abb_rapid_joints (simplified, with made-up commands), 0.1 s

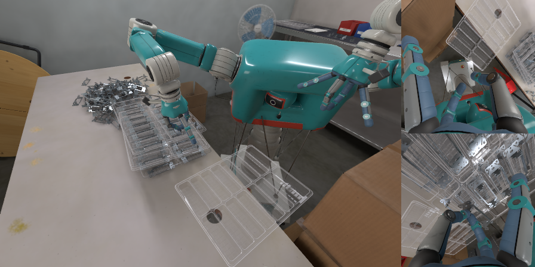R joints 130 107 -112 124 -62 88 86, 348 -387 142, -16 13 -98, -64 74 20, 0, tips 0 -4 122, 89 0 114, 0 6 123, -93 0 110. L joints 127 50 -66 112 -62 83 45, 360 21 280, 11 -24 -96, 62 -74 26, 17, tips 0 16 123, 96 0 109, 0 -15 123, -95 0 110. Torso joints 182. Camera 832 -255 526, -77 -10 -63, -15 99 3
T_ROB_R: MoveAbsJ [129.8,107.1,-111.9,123.6,-61.6,87.5,85.7], v10, fine, tool0;
T_ROB_R: g_MoveTo 0.0;
T_ROB_R: Set_thumb [0.0,-4.3,121.8];
T_ROB_R: Set_index [89.4,0.0,113.7];
T_ROB_R: Set_middle [0.0,5.6,122.6];
T_ROB_R: Set_ring [-93.1,0.0,110.4];
T_ROB_L: MoveAbsJ [127.3,49.6,-66.2,112.5,-62.4,82.9,44.9], v10, fine, tool0;
T_ROB_L: g_MoveTo 17.0;
T_ROB_L: Set_thumb [0.0,15.6,123.2];
T_ROB_L: Set_index [95.8,0.0,109.0];
T_ROB_L: Set_middle [0.0,-14.8,122.8];
T_ROB_L: Set_ring [-95.0,0.0,109.7];
Set_torso [182.2];

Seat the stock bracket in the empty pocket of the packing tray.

T_ROB_R: MoveAbsJ [128.0,105.9,-112.7,123.9,-62.9,86.0,86.2], v80, fine, tool0;
T_ROB_R: Set_thumb [0.0,3.9,116.5];
T_ROB_R: Set_index [89.5,0.0,113.7];
T_ROB_R: Set_middle [0.0,-10.3,112.0];
T_ROB_R: Set_ring [-93.2,0.0,110.3];
T_ROB_L: Set_thumb [0.0,15.9,123.0];
T_ROB_L: Set_index [95.5,0.0,109.3];
T_ROB_L: Set_middle [0.0,-15.5,123.0];
T_ROB_L: Set_ring [-96.3,0.0,108.5];
